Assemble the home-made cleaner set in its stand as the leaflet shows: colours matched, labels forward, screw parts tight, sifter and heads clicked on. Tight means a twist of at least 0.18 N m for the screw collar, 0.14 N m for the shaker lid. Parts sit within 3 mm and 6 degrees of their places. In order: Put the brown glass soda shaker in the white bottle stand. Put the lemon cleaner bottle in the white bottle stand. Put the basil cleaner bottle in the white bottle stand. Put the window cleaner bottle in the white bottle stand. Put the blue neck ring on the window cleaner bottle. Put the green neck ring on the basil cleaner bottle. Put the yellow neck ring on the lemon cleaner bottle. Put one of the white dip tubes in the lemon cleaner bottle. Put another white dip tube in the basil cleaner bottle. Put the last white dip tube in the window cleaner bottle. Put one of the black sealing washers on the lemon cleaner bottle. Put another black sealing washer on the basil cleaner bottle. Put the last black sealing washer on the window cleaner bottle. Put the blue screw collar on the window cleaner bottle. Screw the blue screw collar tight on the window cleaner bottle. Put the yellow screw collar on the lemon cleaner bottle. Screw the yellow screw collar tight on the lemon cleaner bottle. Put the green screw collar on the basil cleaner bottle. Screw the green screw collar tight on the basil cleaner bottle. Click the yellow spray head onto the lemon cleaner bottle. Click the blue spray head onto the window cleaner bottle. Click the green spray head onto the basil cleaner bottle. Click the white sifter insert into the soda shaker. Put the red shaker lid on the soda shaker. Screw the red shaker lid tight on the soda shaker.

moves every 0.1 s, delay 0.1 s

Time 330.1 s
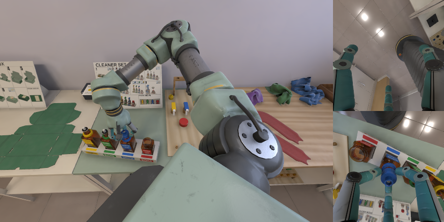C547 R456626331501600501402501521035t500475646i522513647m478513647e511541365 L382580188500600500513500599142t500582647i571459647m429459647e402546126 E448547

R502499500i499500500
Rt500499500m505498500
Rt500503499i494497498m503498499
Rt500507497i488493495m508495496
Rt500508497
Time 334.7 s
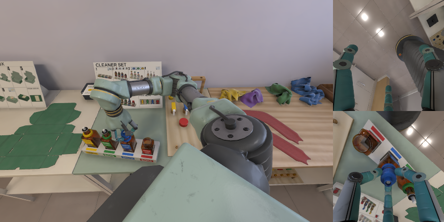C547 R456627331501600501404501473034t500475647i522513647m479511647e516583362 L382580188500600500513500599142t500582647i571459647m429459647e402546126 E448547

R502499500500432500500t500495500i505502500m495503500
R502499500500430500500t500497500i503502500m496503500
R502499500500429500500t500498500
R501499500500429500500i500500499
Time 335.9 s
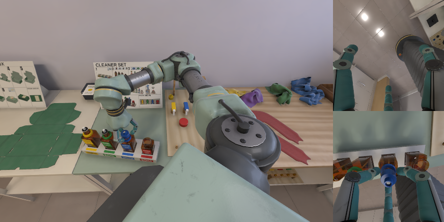C547 R456627330499600499585500448043t500471647i525515646m474515647e517564366 L382580188500600500513500599142t500582647i571459647m429459647e402546126 E448547

R501499500500429501500
R501499500500429501500
R501499500500429500500
R502499500500429500500
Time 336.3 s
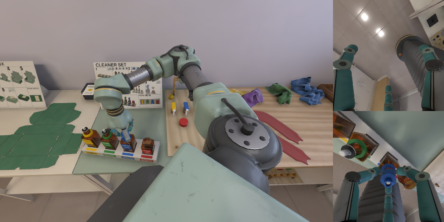C547 R456627330499600499597501523043t500471647i525515646m474515647e517559367 L382580188500600500513500599142t500582647i571459647m429459647e402546126 E448547

R501499500500429500500
R501499500499429500500
R501499500500429500500
R501499500500429500500
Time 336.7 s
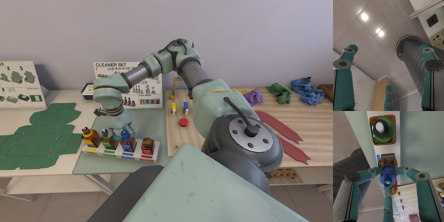C547 R456627330501600499553501585043t500471647i525515646m474515647e515554366 L382580188500600500513500599142t500582647i571459647m429459647e402546126 E448547

R502499500500429500500
R502498500500429500500
R502498500500429500500
R501499500500429500500
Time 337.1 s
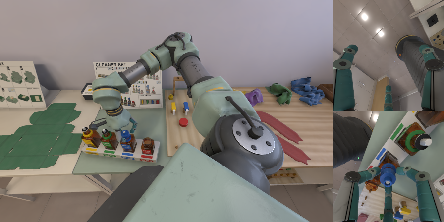C547 R456627330501600500478501598043t500471647i525515646m474515647e513548366 L382580188500600500513500599142t500582647i571459647m429459647e402546126 E448547

R501499500500429500500
R501499500500429500500
R501499500500432500500
R502499500500449500500
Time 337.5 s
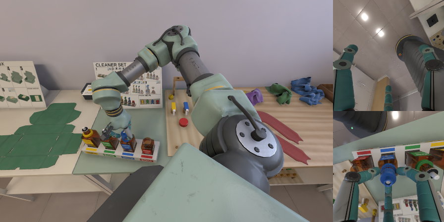C547 R456627331501600501416500554043t500471647i525515646m474515647e512544365 L382580188500600500513500599142t500582647i571459647m429459647e402546126 E448547

R502499500500469500500t500505500i497498500m504498500
R501499500500488500500i496498500m505497500
R501499500500498500500t500505500
R501499500500502500500t500505500i496498500m505497500
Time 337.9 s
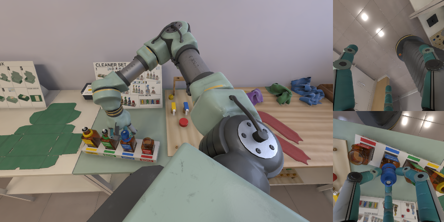C547 R456627331501600501405501530035t500475647i522513646m478512647e511542365 L382580188500600500513500599142t500582647i571459647m429459647e402546126 E448547

Rt500501500i496498500m505497500
Ri501500500m505497500
Rt500505498i496497498m504498498
Rt500510496i491495496m509495495
Rt500511496i488494495m510495494
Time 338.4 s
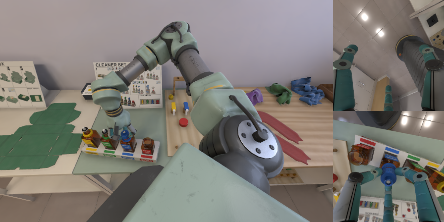C547 R456627331501600501405501532031t500477647i522512646m481511647e511542365 L382580188500600500513500599142t500582647i571459647m429459647e402546126 E448547

R502499500500512500500
R502499500500535500500i489493495
R501499500500556500500m509494496
R501499500500569500500
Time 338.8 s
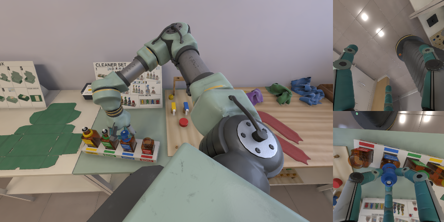C547 R456627331502600501413501549030t500477646i521512646m482511646e511543365 L382580188500600500513500599142t500582647i571459647m429459647e402546126 E448547

R501499500500574500500
R501499500500576500500t500510496i487493495m510492495
R501499500500576500500t500511496i485492494m512492494
R501499501500576500500t500513495i484491493m513491493
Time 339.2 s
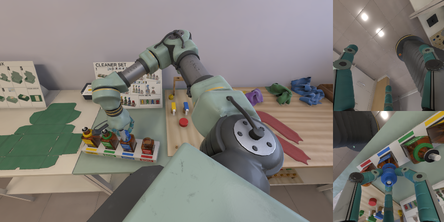C547 R456627330502600499485501599030t500477647i521512646m482511646e513549366 L382580188500600500513500599142t500582647i571459647m429459647e402546126 E448547

R502499501500576500500
R502499501501576500500
R502499500501576500500
R502499500501576500500
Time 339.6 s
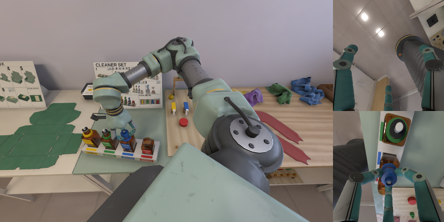C547 R456627331501600498563501578029t500478647i521512646m482511646e515555366 L382580188500600500513500599142t500582647i571459647m429459647e402546126 E448547

R502499500500576500500
R502500500500576500500
R501500500500576500500
R501499500501576500500
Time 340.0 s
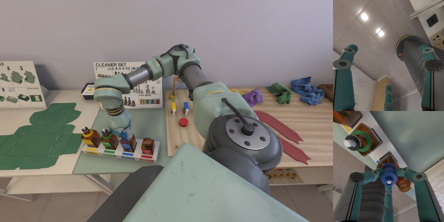C547 R456627331500600498600501506029t500478647i521512646m482511646e517561367 L382580188500600500513500599142t500582647i571459647m429459647e402546126 E448547

R501499500501576500500
R501499500501576500500
R501500499500576500500e500517498
R502500499500577501500
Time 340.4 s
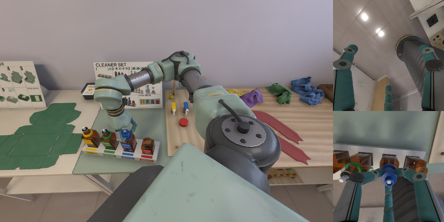C547 R456627331499600500571501430029t500478647i521512646m482511646e518567366 L382580188500600500513500599142t500582647i571459647m429459647e402546126 E448547

R502499500500570500500
R502499500500559500500
R501499500500548500500
R501499500500542500500
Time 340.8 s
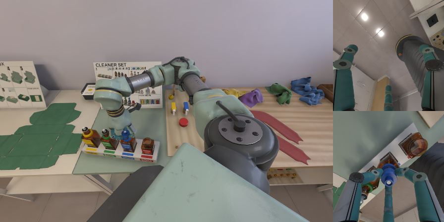C547 R456627331499600501509501400029t500478647i521512646m482511646e518571365 L382580188500600500513500599142t500582647i571459647m429459647e402546126 E448547

R501499500500539500500
R501499500500538500500
R501499500500538500500
R501499500500538500500
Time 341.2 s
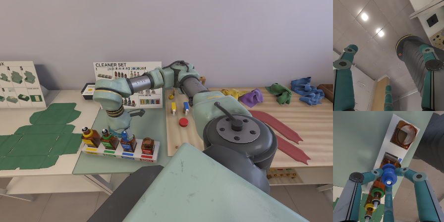C547 R456627331499600501467501406029t500478647i521512646m482511646e517575365 L382580188500600500513500599142t500582647i571459647m429459647e402546126 E448547

R502499500500538500500
R502499500501538500500
R502499500501538500500m511489494
R501499500501538500500
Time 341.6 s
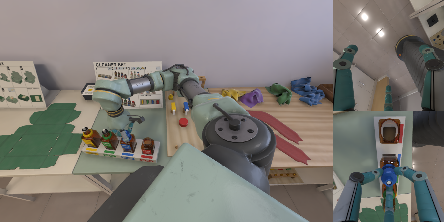C547 R456628331500600502432501427029t500478646i523509646m484513646e517578364 L382580188500600500513500599142t500582647i571459647m429459647e402546126 E448547

R501499500500538500500t501512495i482495492m509487494
R501499500500539500500t501512495i481497492m508486494
R501499500500535501500t501512495i479499492m506485494
R502498499500527501500t501512495i479501492m505483494
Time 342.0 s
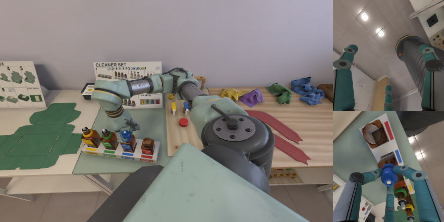C547 R456628331501600502408501460029t500478646i524506646m486515646e516582362 L382580188500600500513500599142t500582647i571459647m429459647e402546126 E448547

R501499500500495500500
Rt501512495i478503492m504480494
Rt501512495i478504493m505480494
hold
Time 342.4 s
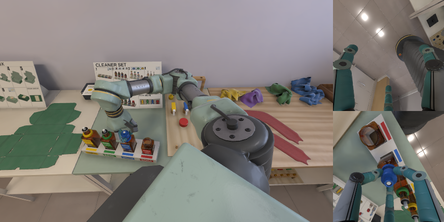C547 R456628330501600502410501456029t500478646i522508646m483513646e516581363 L382580188500600500513500599142t500582647i571459647m429459647e402546126 E448547

hold
Rt501508496i486500495m507488495
Rt500502499i496500499m502496499
Rt500499500i501500500m499500500
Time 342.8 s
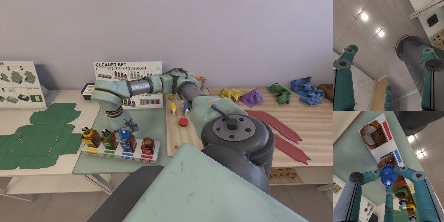C547 R456628331501600502410501455030t500478646i522508646m482514646e516581363 L382580189500600500513500599142t500582647i571459647m429459647e402546126 E448547

Rt500498500i502501500m498501500
R502499500t500497500i502502500m497501500
R502499500500500500500t500495500i502503500m495502500
Rt500494500i504507500m493502500
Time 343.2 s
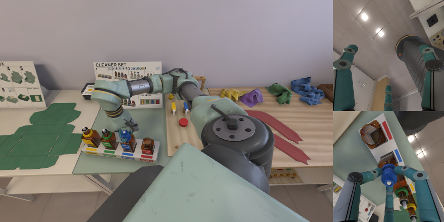C547 R456628331501600502410501456037t500474647i525510646m480515647e516581363 L382580188500600500513500599142t500582647i571459647m429459647e402546126 E448547

Rt500495500m494501500
Ri501504500
hold
R502495500t500499500m499500500
R502481501
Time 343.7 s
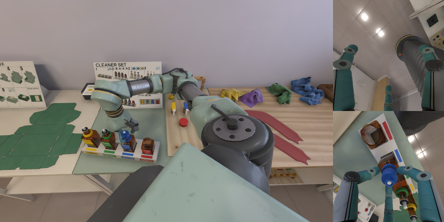C547 R456628331501600502410501456046t500469647i527516646m474516647e516581363 L382580188500600500513500599142t500582647i571459647m429459647e402546126 E448547

R506468506t500495500i504502500m495502500
R517465521500501499500t500495500
R530473537499501498500i504502500
R542490552499501497500t500492500i507504500m493504500
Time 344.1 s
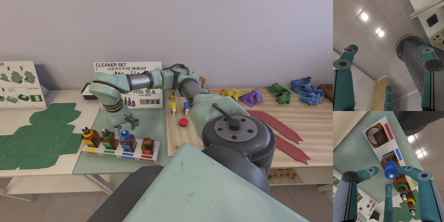C547 R458619334501600502410502456054t500465647i530517646m470518647e521574365 L382580188500600500513500599142t500582647i571459647m429459647e402546126 E448547

R548504561499501497500t500495500i504503500m496502500
R552514565499501497500t500489500i510506500m490506500
R552517565499502497500t500496500i504502500m496502500
R552518565499502496500t500490500i509505500m490506500
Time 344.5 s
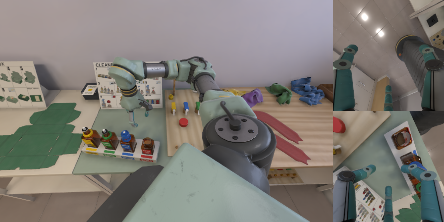C547 R472620353504600500410504457072t500456647i538522646m463522647e541571366 L382580188500600500513500599142t500582647i571459647m429459647e402546126 E448547

R552518565500502496500t500496500i504502500m496502500
R552518565500501496500t500489500i510506500m490506500
R552518566500501496500t500496500i504502500m496502500
R552518566500501497500t500490500i509506500m490505500
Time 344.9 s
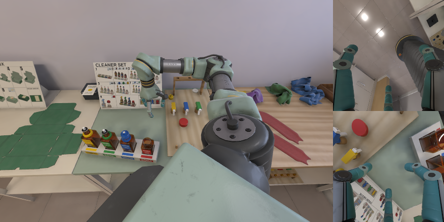C547 R486626371508600499409507459085t500449647i544525646m456525647e552569365 L382580188500600500513500599142t500582647i571459647m429459647e402546126 E448547

R552518565500502497500t500496500i504502500m496502500
R552518565500502497500t500489500i510506500m490506500
R551517563500502496500t500497500i503502500m497502500
R548516560t500489500i509505500m491505500
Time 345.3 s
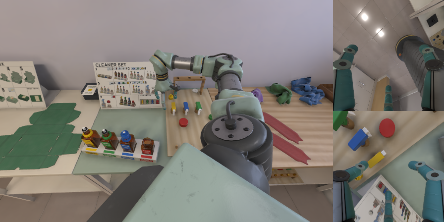C547 R504633395512599498409510460108t500438647i553531647m446531647e559567363 L382580188500600500513500599142t500582647i571459647m429459647e402546126 E448547

R543514554501501497500t500498500i502501500m498501500
R537512546501501497500t500490500i509505500m491505500
R530510537t500498500i502501500m498501500
R523507528501501498500t500492500i509505500m492505500
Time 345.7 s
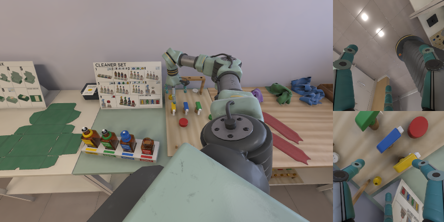C547 R518638412515599497409513462124t500430647i560535647m439535647e557569363 L382580188500600500513500599142t500582647i571459647m429459647e402546126 E448547

R516504520t500491500i510506500m491506499
R510502512501500499500
Rt500495500
hold
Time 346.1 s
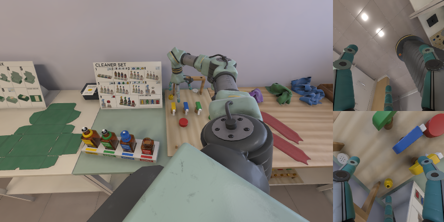C547 R523639419516599497409514462142t500420647i571541647m430541646e554570364 L382580188500600500513500599142t500582647i571459647m429459647e402546126 E448547

hold
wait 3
R500498498
hold
R500498497
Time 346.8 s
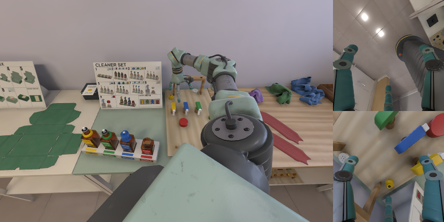C547 R523639419517599498409515462142t500419647i571541647m430541646e554569364 L382580188500600500513500599142t500582647i571459647m429459647e402546126 E448547

R500498498
hold
hold
R501507499
R502515499
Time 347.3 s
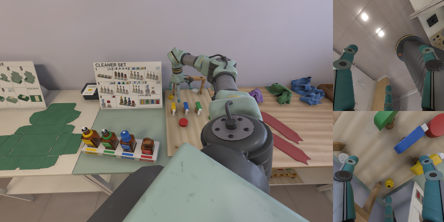C547 R523639419517599498409515462142t500419647i571541647m430541646e554570364 L382580188500600500513500599142t500582647i571459647m429459647e402546126 E448547

R504522499
R504524499
R503522499500500500500
R502519499
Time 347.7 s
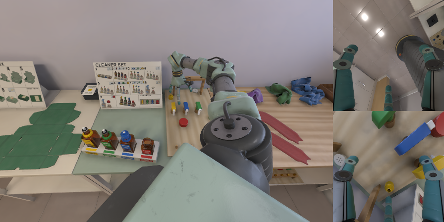C547 R524646419517599497409515462142t500419647i571541647m430541646e553573363 L382580188500600500513500599142t500582647i571459647m429459647e402546126 E448547

R501512499
hold
hold
R501501497
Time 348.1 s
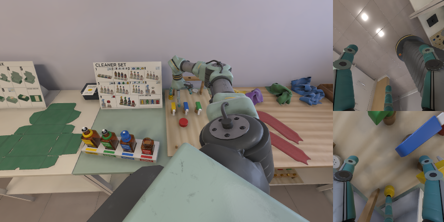C547 R524650419517599498409515462142t500419647i571541647m429541646e552575363 L382580188500600500513500599142t500582647i571459647m429459647e402546126 E448547

R500501491m500499501
R498500483
R498500477
R497500475m503500501
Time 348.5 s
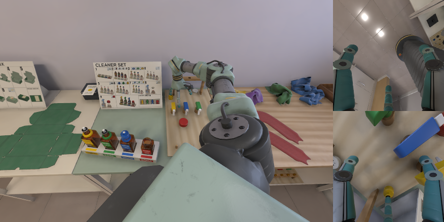C547 R524650417516599498409515462142t500419647i571541647m426541646e556574363 L381580188500600500513500599142t500582647i571459647m429459647e402546126 E448547

R499500480m504500501
Rm505500502
hold
Rm505499502
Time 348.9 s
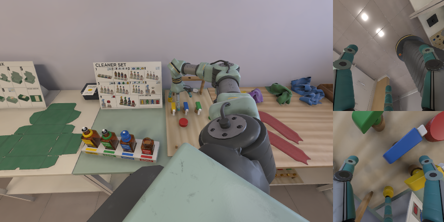C547 R523650411516599498408515462142t500419647i571541647m427541646e559573362 L382580189500600500513500599142t500582647i571459647m429459647e402546126 E448547

Rm506499502
hold
R501491498m506499501
R501477498
R498463501500501500500t500504500i496497500m505497500
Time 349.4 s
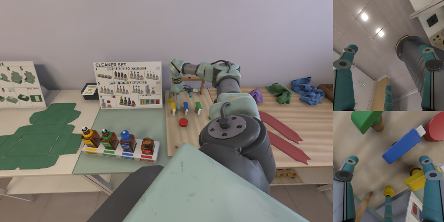C547 R523650411516599498409514462142t500419647i571541647m432540647e560572362 L382580188500600500513500599142t500582647i571459647m429459647e402546126 E448547

R493455505500503502500
R488462509501504504500t500511499i491495499m508494499
R484478513501505505500t500510499i491495499m509494499
R482495515501506506500t500509499i491495499m509495499
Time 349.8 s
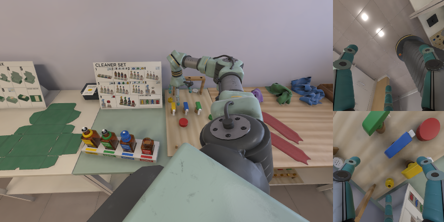C547 R521637413514599498407513465128t500427647i563536647m439535647e559568363 L382580188500600500513500599142t500582647i571459647m429459647e402546126 E448547

R481508516501507506500t500506500i490494500m510494500
R480515516502507507500t500506500i489494500m511494500
R481518516502507507500t500506500i489494500m511494500
R481520515502507507500t500507500i489494500m510494500
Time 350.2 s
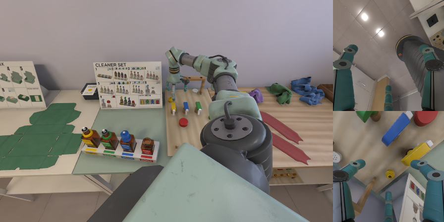C547 R514640418507600498404506472103t500437647i551529646m451528647e552572364 L382580188500600500513500599142t500582647i571459647m429459647e402546126 E448547

R483522514502506506500t500508500i489494500m510494500
R486521511502505505500t500508500i489494500m510494500
R491519507t500509500i490494500m510494500
R496513503t500509500i490494500m510494500
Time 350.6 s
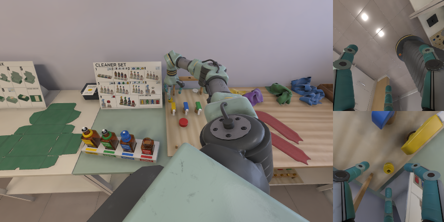C547 R509647423501600499402500478078t500446647i538522646m463521647e545576364 L382580188500600500513500599142t500582647i571459647m429459647e402546126 E448547

R499507500t500510500i491495500m504497500
R501502499t500512500i496498500m504497500
Rt500512500i497498500
Rt500502500m502499500
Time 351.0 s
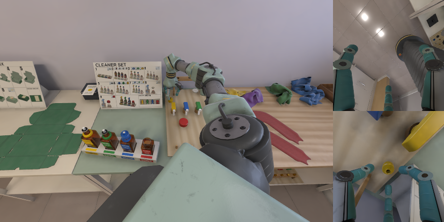C547 R508650423500600500402500479057t500459647i530517646m470517647e544577364 L382580188500600500513500599142t500582647i571459647m429459647e402546126 E448547

Rt500505499i490494498m510495498
Rt500504500i499500500m501500500
Rt500508499i493496498m507496498
Rt500503501i504502501m496502501
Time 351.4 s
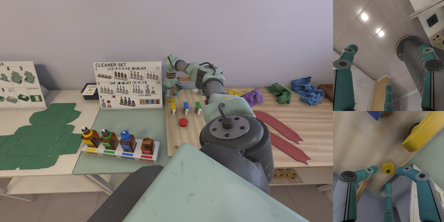C547 R508650423500600500402500479045t500466646i525514646m475514646e544577364 L382580188500600500513500599142t500582647i571459647m429459647e402546126 E448547

hold
R501500499
R501509499
R501519500
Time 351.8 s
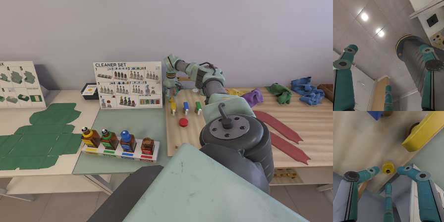C547 R508650423500600500402500479048t500468647i528516647m472516647e544578364 L382580188500600500513500599142t500582647i571459647m429459647e402546126 E448547

R501526499
R501527499
R501519499500500500500
hold
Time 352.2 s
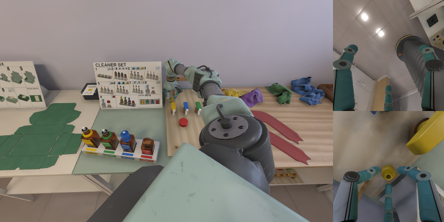C547 R508658424500600500402500479049t500468647i528516647m472516647e540582363 L382580188500600500513500599142t500582647i571459647m429459647e402546126 E448547

hold
hold
hold
Rt500506500i496498500m505497500
hold
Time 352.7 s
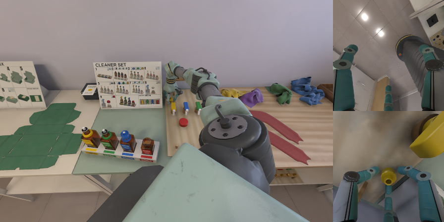C547 R508660424500600500402500479048t500468647i528516647m472516647e540582363 L382580188500600500513500599142t500582647i571459647m429459647e402546126 E448547

Rt500507500i496498500
Rt500506500i496497500m505497500
Rt500506500i496497500m505497500
Rt500506499i496497500m505497500
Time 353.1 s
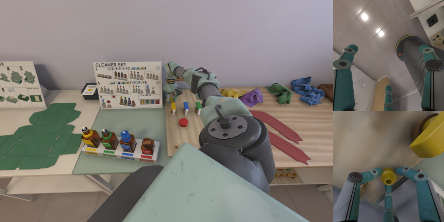C547 R508660424500600500402500479034t500477647i523513647m478513647e540582363 L382580188500600500513500599142t500582647i571459647m429459647e402546126 E448547

Rt500502499i499500499m502499499
Rt500506497i493496497m507496497
Rt500510495i487493494m513493493
Rt500513495i484491493m516491492
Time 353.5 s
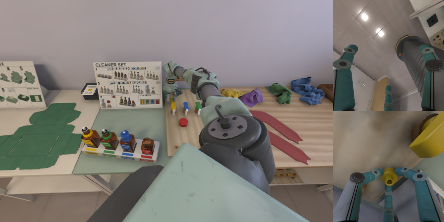C547 R508660424500600500402500479031t500479647i522512646m480512647e540582363 L382580188500600500513500599142t500582647i571459647m429459647e402546126 E448547

Rt500512495
Ri484491493
hold
hold
R501483499
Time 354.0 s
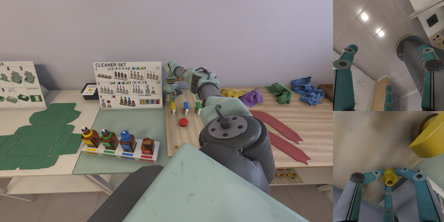C547 R508660424500600500402500479029t500480646i521512646m480511646e540582363 L382580188500600500513500599142t500582647i571459647m429459647e402546126 E448547

R501466499
R501448499
R502438499
R501433498
